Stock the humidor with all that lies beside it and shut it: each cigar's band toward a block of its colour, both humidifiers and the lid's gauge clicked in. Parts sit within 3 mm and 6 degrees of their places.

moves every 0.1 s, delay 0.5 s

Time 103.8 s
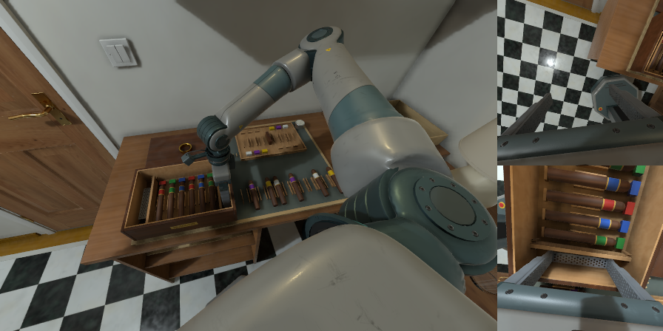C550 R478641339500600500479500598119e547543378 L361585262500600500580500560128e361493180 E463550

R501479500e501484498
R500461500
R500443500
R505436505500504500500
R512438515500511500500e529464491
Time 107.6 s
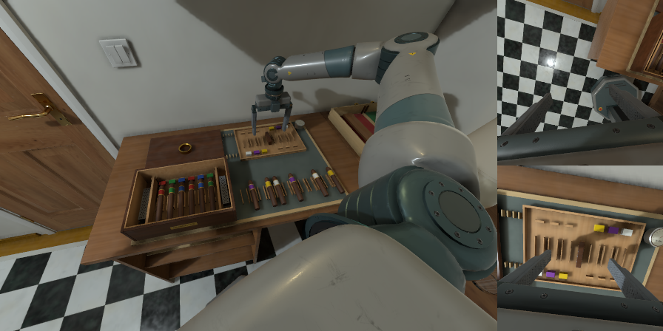C550 R523633411500600500598500520128e593542367 L360585262500600500580500560128e361493180 E463550

R500512499500499500460
R500512499500500500470
R500513499500500500500
R500513499
R501513499
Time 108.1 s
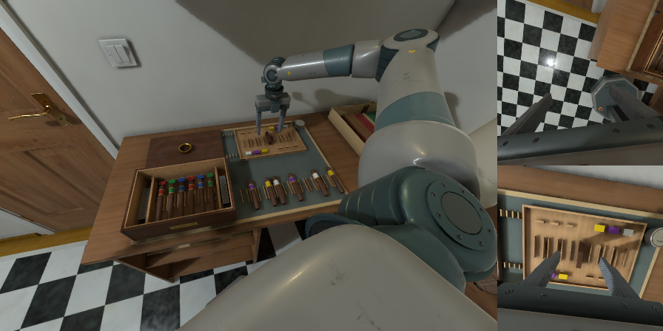C550 R523634411500600500598500520086e592541367 L360585262500600500580500560128e361493180 E463550

R501510499
hold
hold
hold
hold
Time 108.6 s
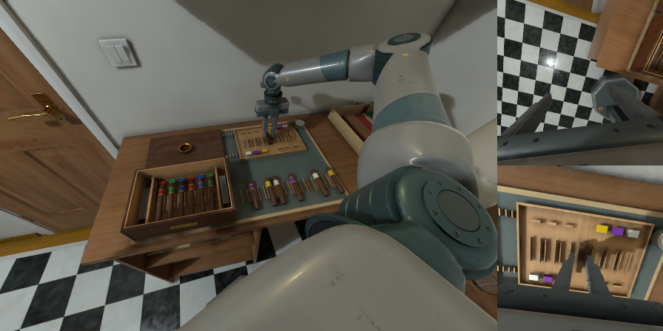C550 R523640411500600500598500521026e591543368 L360585262500600500580500560128e361493180 E463550

R500498498500500500474
hold
hold
hold
R500492499
R500480499
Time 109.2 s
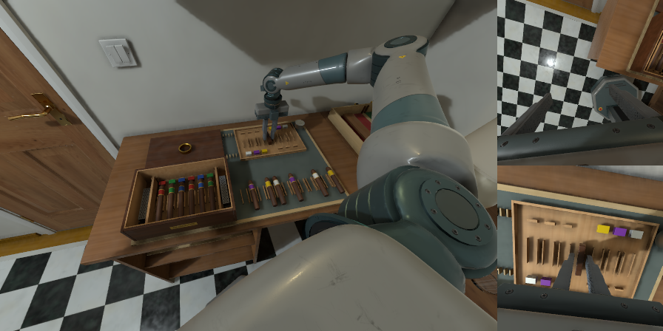C550 R523643411500600500598500521026e591544368 L360585262500600500580500560128e361493180 E463550

R497465496
R490453490
R481446479
R470442469e490477502
R460450460e482476505
R452465452e475478508
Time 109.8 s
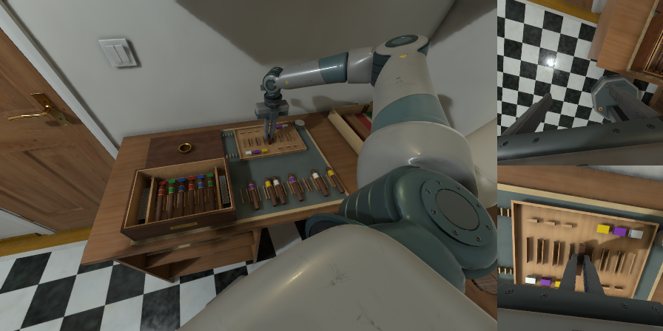C550 R523641410500600500598500521013e591544368 L360585262500600500580500560128e361493180 E463550

R447481445e465484512
R444492442e458487514
R443497441e453487514
R442499440e446488514
R442498440e441487512
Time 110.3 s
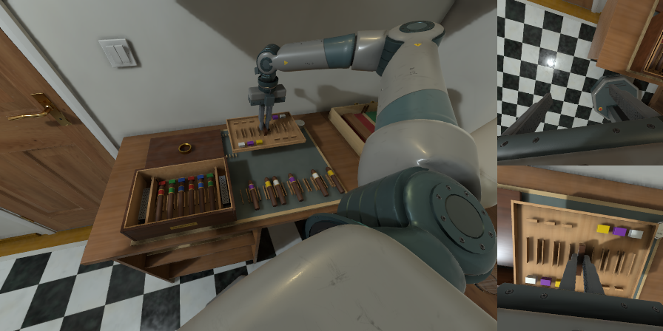C550 R514621402500600500598500521013e591536367 L360585262500600500580500560128e360493180 E463550

R442498440e437490511
R442498440e432490508
R443499440e430492505
R443499440e427492501
R443499441e424492496
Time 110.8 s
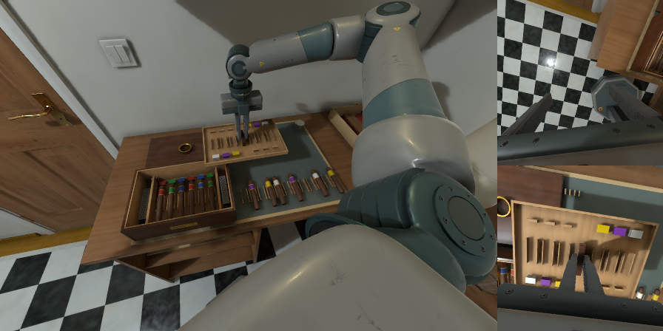C550 R492616380500600501598499521013e574530372 L360585262500600500580500560128e361493180 E463550

R443498442e423493492
R444498443e424495488
R452502450e434499487
R467509464
R482512479
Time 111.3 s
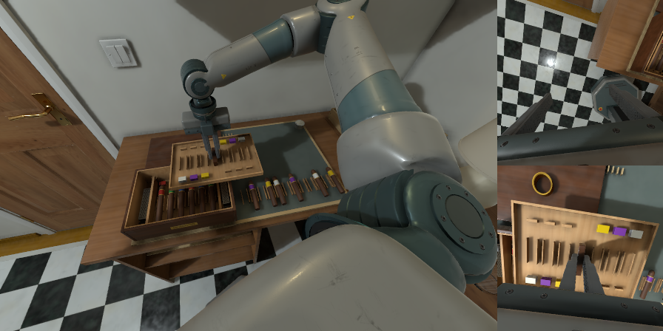C550 R468616355501600500598499521013e547525375 L361585262500600500580500560128e361493180 E463550

R493508491
hold
hold
hold
hold
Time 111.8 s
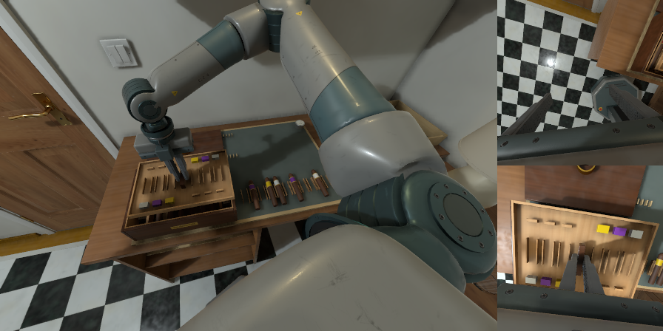C550 R447617334501600500598499521013e518523371 L361586262500600500580500560128e361493181 E463550

hold
hold
R503499501
hold
hold
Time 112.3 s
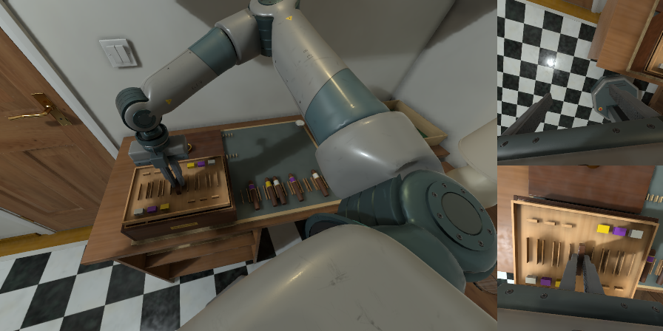C550 R444620331500600500598500521013e514525370 L361585262500600500580500560128e361493180 E463550

hold
hold
R502505500
R503511499
R503521499
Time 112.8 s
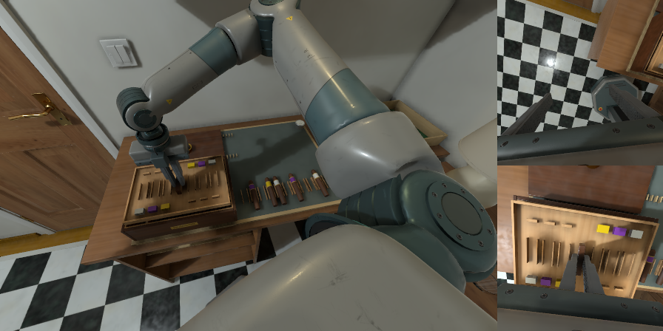C550 R444620332500600500598500521013e515525371 L361585262500600500580500560128e361493180 E463550

R502526500
R502526500
R501522500
R501513499
hold
hold
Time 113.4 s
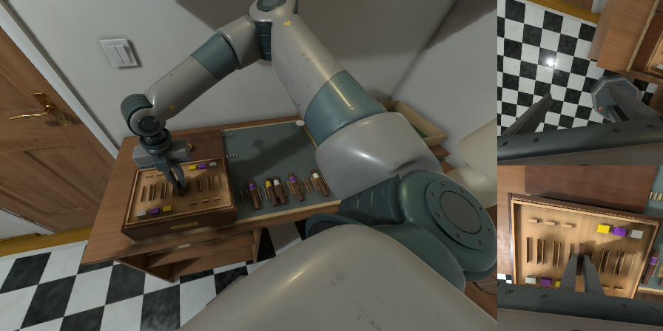C550 R445624332500600500598500521013e515527371 L361585262500600500580500560128e361493180 E463550

R502499500
hold
R502499500500501500500
hold
hold
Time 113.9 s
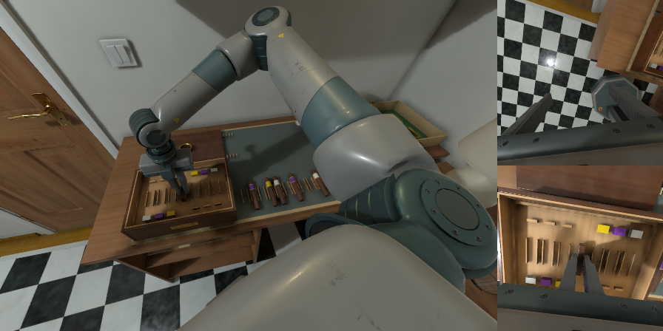C550 R445632332500600500598500521013e513533372 L361585262500600500580500560128e361493180 E463550

hold
R501500500500500500510
R501500500500500500509
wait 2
R502492500e499493498
R502479500
R514471503
R534471508
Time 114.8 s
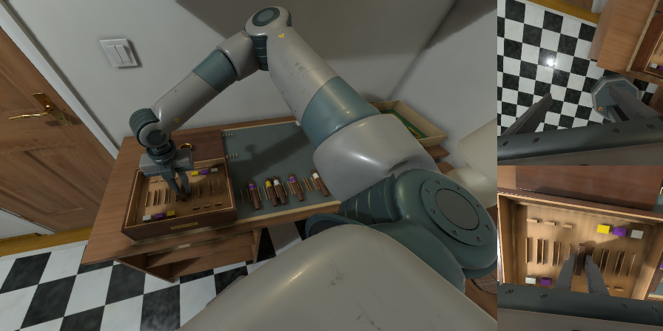C550 R445632332500600500598500520022e513533372 L361585262500600500580500560128e361493180 E463550

R555478515
R568486519e570492511
R574491521e578496509
R576495520500499500500e583499505
R576499520e584504500
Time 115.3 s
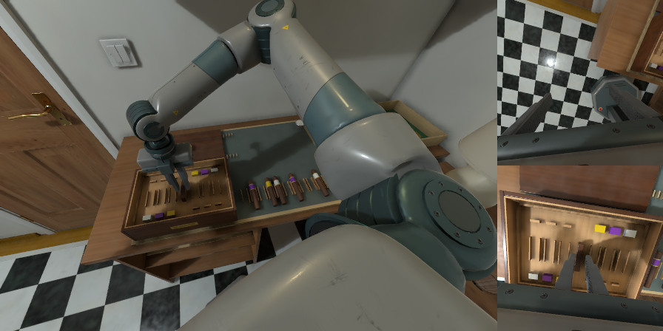C550 R447626332500600500598500520022e515529372 L361585262500600500580500560128e361493180 E463550

R575506519
R570517518
R563531516
R549539513
R533539508
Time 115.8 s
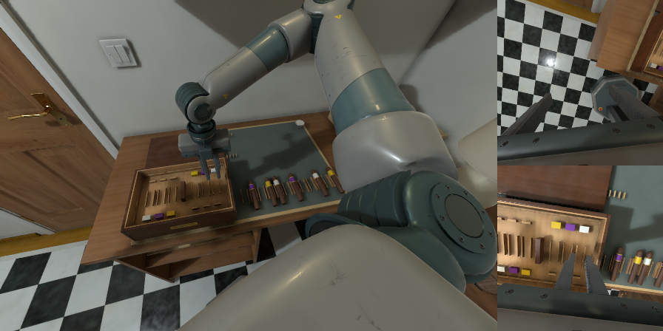C550 R474621340499600500598501521022e543525375 L361585262500600500580500560128e361493180 E463550

R517529504e509516499
R507516501
hold
hold
hold
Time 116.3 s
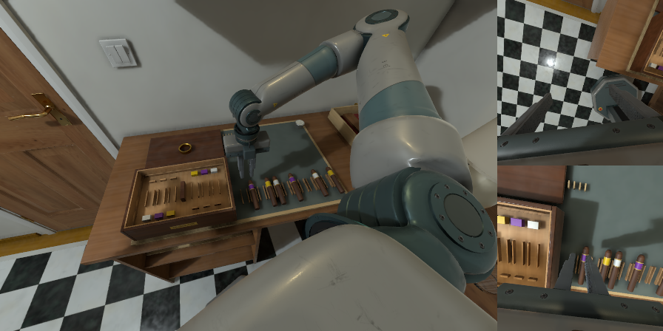C550 R499631347499600500598501521022e574534373 L360585262500600500580500560128e360493180 E463550

hold
hold
hold
R499499499
hold
hold
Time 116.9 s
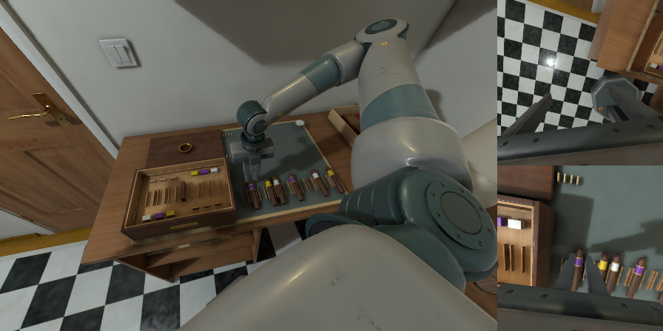C550 R502637348500600500598500521022e578538373 L360585262500600500580500560128e361493180 E463550

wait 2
R501511500
R501522500
R501528499
R501525499
R501515499e496515501
R500507499
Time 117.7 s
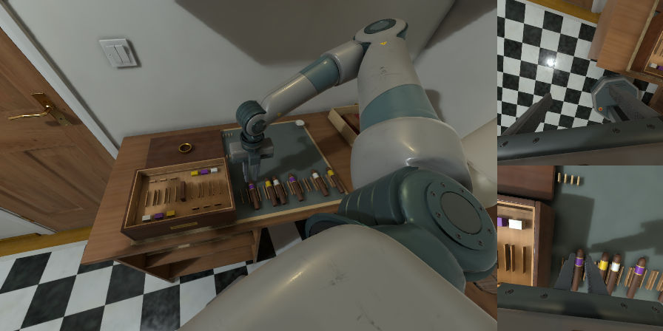C550 R502637348500600500598500521022e577538373 L360585262500600500580500560128e361493180 E463550

hold
hold
hold
hold
R501499500500500500497
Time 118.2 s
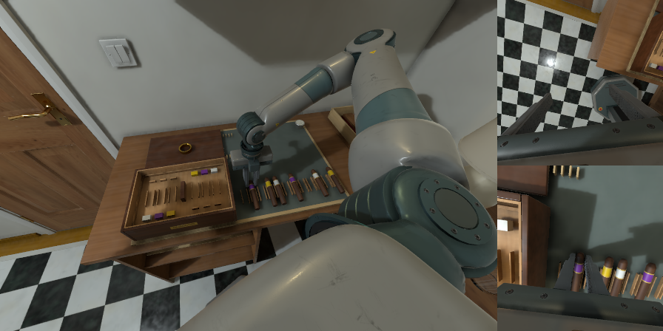C550 R502646348500600500598500521022e575543374 L360585262500600500580500560128e361493180 E463550

R501499500500500500496
R501499499500500500497
hold
R501493499
R501482499
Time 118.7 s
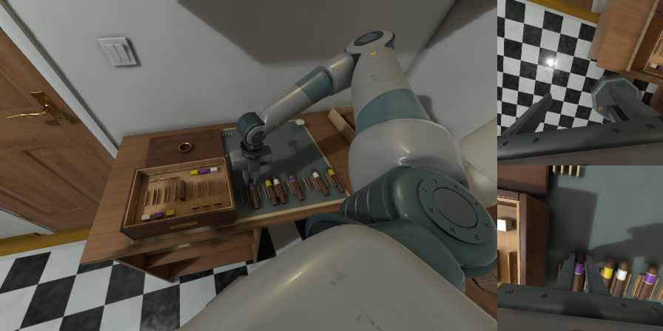C550 R502645348500600500598500521020e576544374 L360584262500600500580500560128e361492180 E463550

R497466498500504500500
R490452495500511500500
R482443491500521500500e486468500
R475439488500531500500e476464501
R469449486500539499500e465465503
R463468483500546500500e454474505
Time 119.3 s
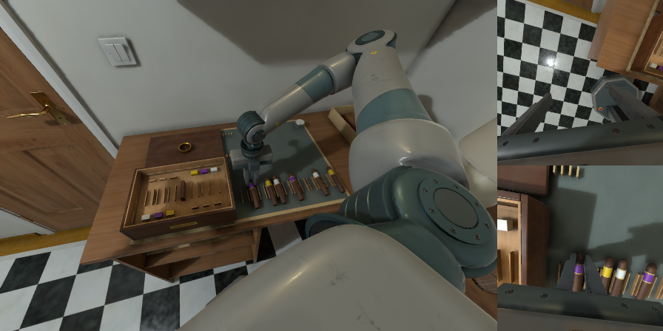C550 R502643348500600500598500521018e576543373 L360584262500600500580500560128e361492180 E463550

R460486482499549500500e447484506
R458496481500552500500e443489506
R459500481499552500500e444493504
R459501481500553500500e445495502
R459501481500553501500e447496499
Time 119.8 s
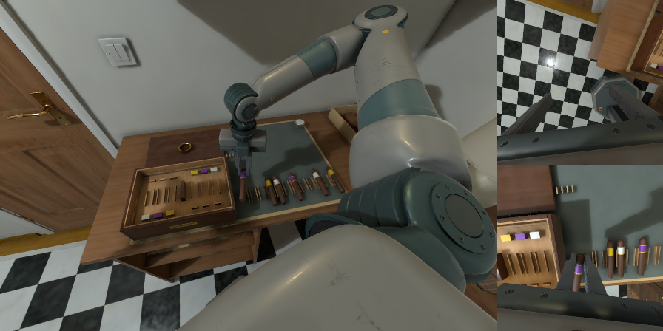C550 R495622345500600500600500490018e571531373 L360584262500600500580500560128e361492180 E463550

R458501481500553501500e447496497
R458501481500553501500e448497495
R458502481500553501500e450498494
R459502481500552501500e450499491
R459502481500552501500e451498489
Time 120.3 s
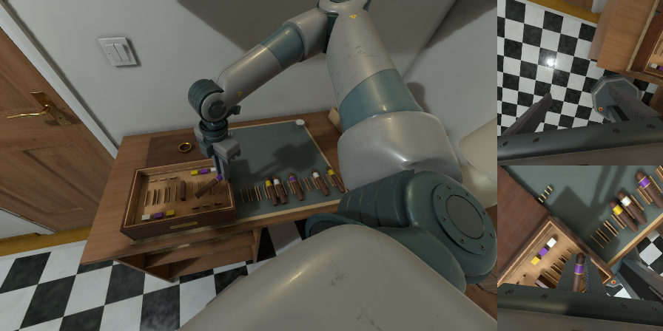C550 R478619338501600500568499427018e549525375 L360584262500600500580500560128e361492180 E463550

R459502481500552501500
R459503481500553501500
R459504482500553501500
R459505482500553500500e454500483
R460506482500552500500
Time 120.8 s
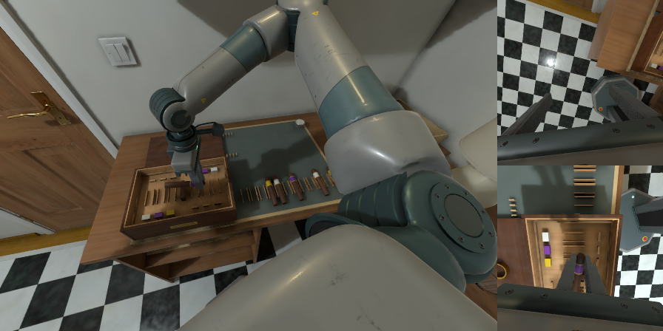C550 R460620330501600500499500400018e527523373 L361584262500600500580500560128e361492180 E463550

R461507482500551500500
R466509484501543501500
R475513489500532501500
R486514493500519501500
R495510497500510501500
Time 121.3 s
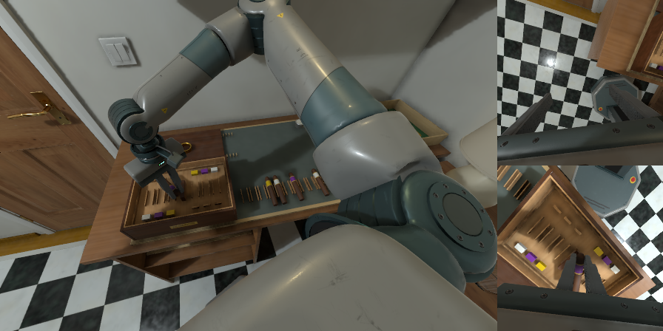C550 R443621323501600500431500428018e508523368 L361584262500600500580500560128e362492180 E463550

hold
R501500500
hold
hold
hold
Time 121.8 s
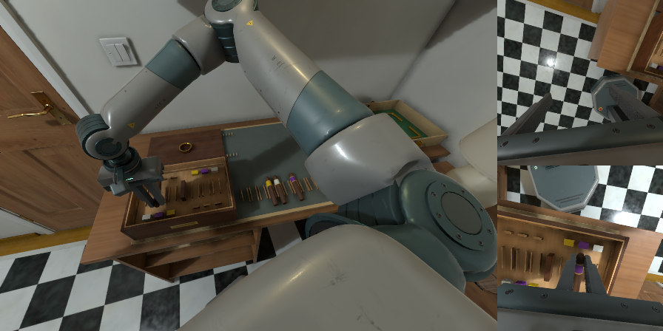C550 R430626317501600500403501477018e494525362 L361585262500600500580500560128e362492181 E463550

hold
R502499500
hold
R502499500
hold
hold
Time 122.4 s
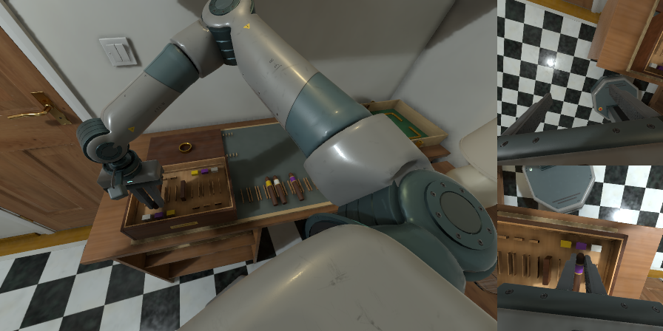C550 R429627317500600500402500480018e493526361 L361584262500600500580500560128e362492180 E463550

R502505500
R503511500
R503515500
R502514500
R501509500
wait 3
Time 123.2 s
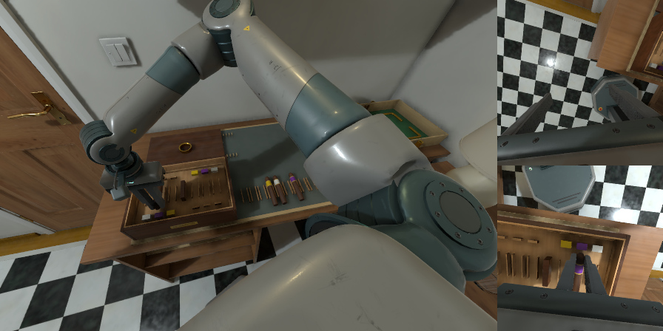C550 R429630317500600500402500480018e493527361 L361584262500600500580500560128e362492180 E463550

R502499500500500500504
hold
R502497500
R501485500
R504472500500497500500
R516466505500485500500e520477505
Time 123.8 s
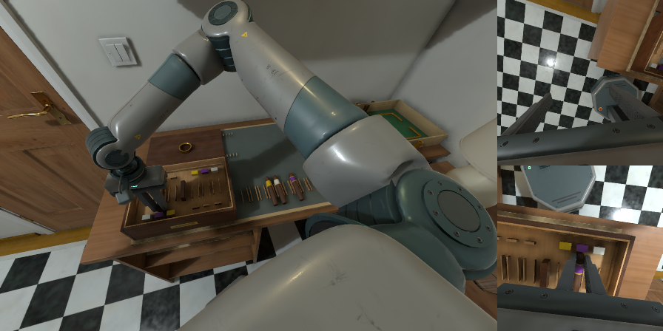C550 R429633317500600500402500480018e492529362 L361584262500600500580500560128e362492180 E463550

R531469511500470500500
R544479517500457500500
R552487520500450500500
R554493521500447500500
R555495520500446500500e555502519
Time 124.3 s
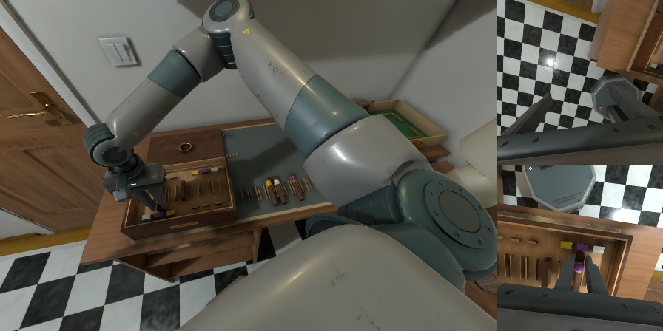C550 R430629317500600500402500479022e493527362 L361584262500600500580500560128e362492180 E463550

R555496520500445500500e556503516
R555496520500445499500e557504514
R555496520500445499500e560505512
R555497520500446499500e561504509
R556497521500446500500
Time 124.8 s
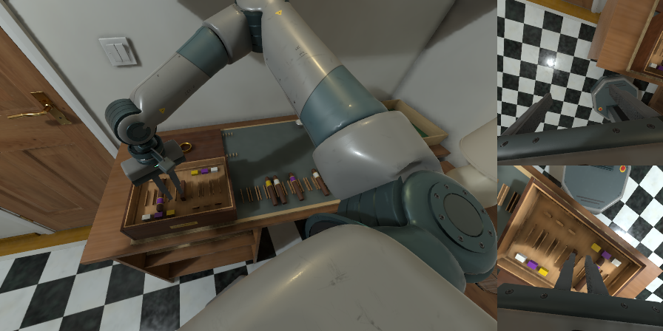C550 R445620323500600500428500430022e511522368 L361584262500600500580500560128e361492180 E463550

R556498521500446500500
R555498520500445500500
R555500520500445499500e566510496
R555507520501445499500e564512493
R555514520501445499500e566517491
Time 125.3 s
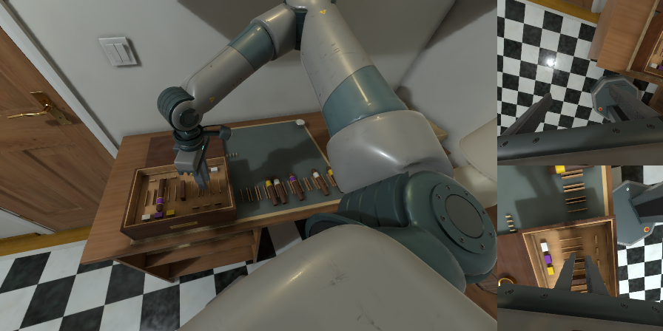C550 R468619332500600500499500400022e536523374 L361584262500600500580500560128e361492180 E463550

R554521520500445500500e564523487
R554525520500445499500e564526485
R554526520500446499500e562526481
R551525518501449500500e557527478
R540525514501461500500e546529481
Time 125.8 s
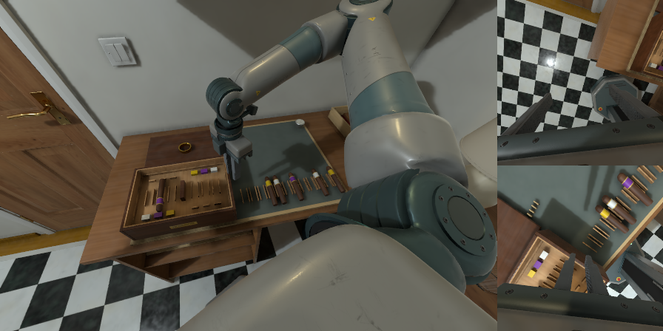C550 R490619340500600500569500428022e564527374 L360584262500600500580500560128e361492180 E463550

R527525509501474499500
R514518505501486499500
hold
hold
R500499499500500500500
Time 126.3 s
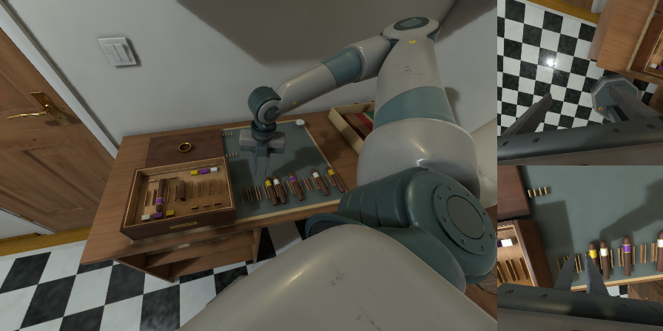C550 R512629349500600500600500497022e592537367 L360584262500600500580500560128e361492180 E463550

hold
hold
R500511499
R499522498
R500528498
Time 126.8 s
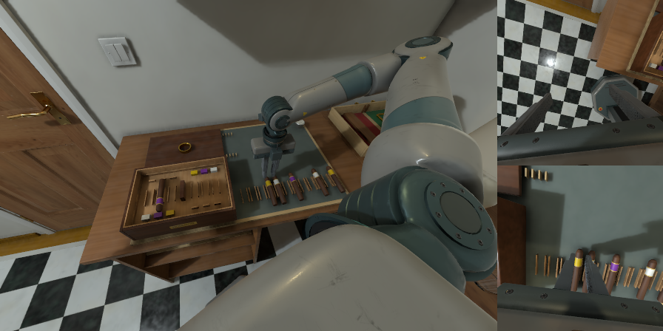C550 R519636352500600500598500521022e599544364 L360584262500600500580500560128e361492180 E463550

R500524499
R501515499
hold
hold
hold
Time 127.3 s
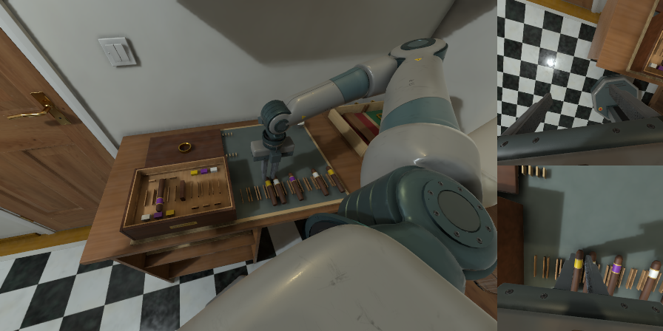C550 R518640351500600500598500520022e598545364 L360584262500600500580500560128e361492180 E463550

hold
hold
hold
R499499499
hold
hold
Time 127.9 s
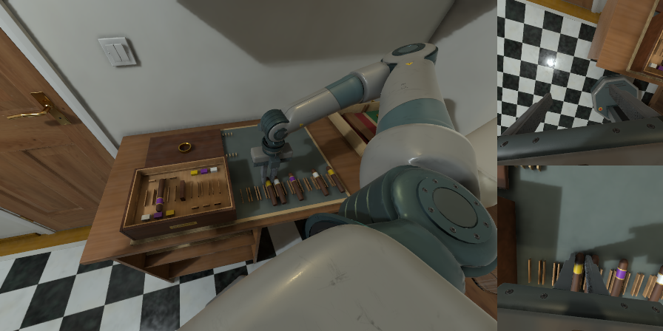C550 R518645351500600500598500520022e597547365 L360584262500600500580500560128e361492180 E463550

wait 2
R500500499500500500497
R500500499500500500496
R500499499500500500497
hold
R500492499500501500500
R500480498
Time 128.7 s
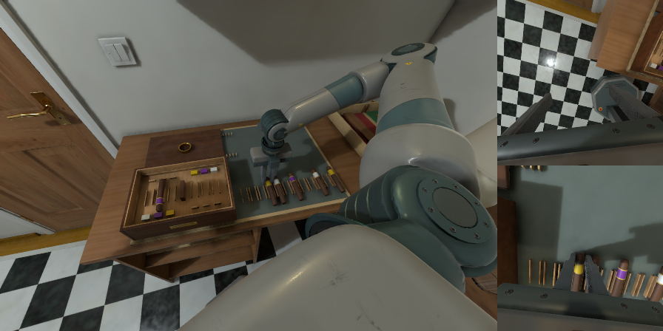C550 R518645351500600500598500520022e596547365 L360584262500600500580500560128e361492180 E463550

R492466495500510500500
R480455491500523500500e481477508
R466449486500538500500e465472515
R457447482500547500500e452467518
R453457480500552500500e444470518
R452471479500554500500
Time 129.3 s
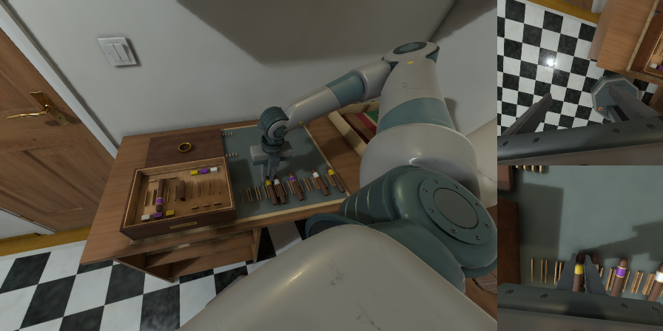C550 R518642351500600500598500520018e596547365 L360584262500600500580500560128e361492180 E463550

R453486479500554500500
R453495479500554501500
R452499479500554501500e435491511
R452500479500555501500e436492508
R452499479500555501500e438493505
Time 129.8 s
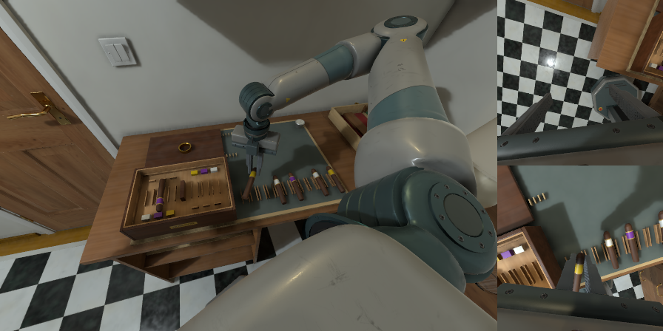C550 R503623345500600500593500464018e584536370 L360584262500600500580500560128e361492180 E463550

R452500479500555501500e439497502
R452501480500555501500e440498499
R452502480500555501500e441498496
R453502480500554501500e442500493
R453502479500554501500e444500491
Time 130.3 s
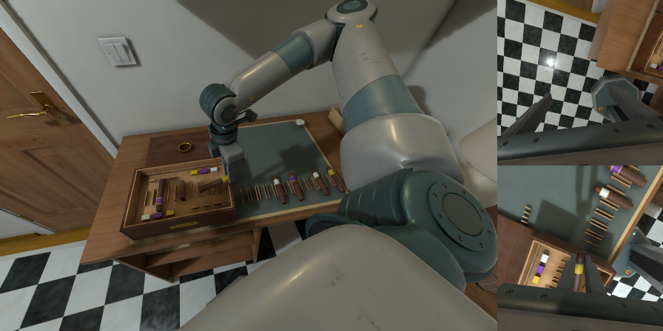C550 R483621337501600501541500409018e557530376 L360584262500600500580500560128e361492180 E463550

R453502480500554501500e446500489
R453502480500555501500e448499487
R453502480500554501500
R455502480500553501500
R461506483500545501500
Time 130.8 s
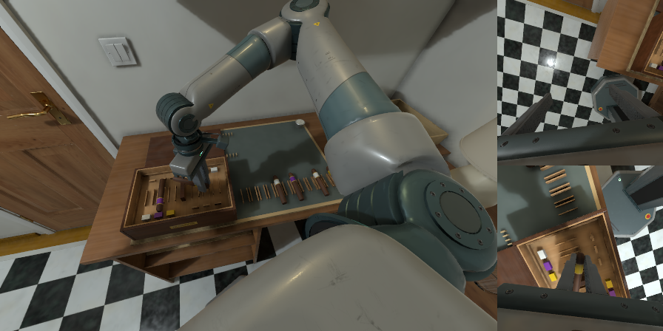C550 R463621329501600500465501407018e531529375 L361584262500600500580500560128e361492180 E463550

R473513488500533501500
R485515493500519501500
R495511497
hold
hold
